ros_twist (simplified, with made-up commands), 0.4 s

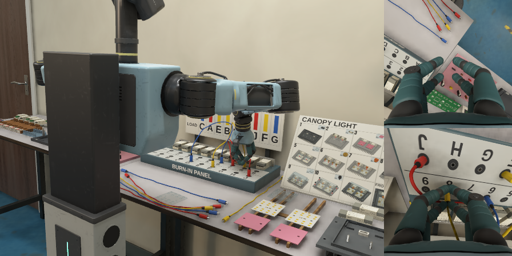R 555 -130 87, 21 3 -98, -17 99 -1, 0, tips 19 -3 130, 19 6 132, -19 7 131, -19 -9 132. L 362 348 234, -17 -12 -98, -57 82 0, 15, tips 19 16 131, 19 -16 131, -19 -16 131, -19 16 131. Base. Camera -658 -723 504, 80 56 -22, 58 -82 3

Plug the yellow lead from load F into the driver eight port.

right_twist: {linear: {x: -0.001, y: 0.000, z: -0.017}, angular: {x: 0.00, y: 0.00, z: 0.00}}
right_gripper: {position: 0.000}
right_thumb: {thumb_x: 0.000, thumb_y: 0.000, thumb_z: 0.000}
right_index: {index_x: 0.000, index_y: 0.000, index_z: 0.000}
right_middle: {middle_x: 0.000, middle_y: 0.000, middle_z: 0.000}
right_ring: {ring_x: 0.000, ring_y: 0.000, ring_z: 0.000}
left_twist: {linear: {x: 0.000, y: 0.000, z: 0.000}, angular: {x: 0.00, y: 0.00, z: 0.00}}
left_gripper: {position: 0.016}
left_thumb: {thumb_x: 0.000, thumb_y: 0.000, thumb_z: 0.000}
left_index: {index_x: 0.000, index_y: 0.000, index_z: 0.000}
left_middle: {middle_x: 0.000, middle_y: 0.000, middle_z: 0.000}
left_ring: {ring_x: 0.000, ring_y: 0.000, ring_z: 0.000}
cmd_vel: {linear: {x: 0.000, y: 0.000}, angular: {z: 0.000}}
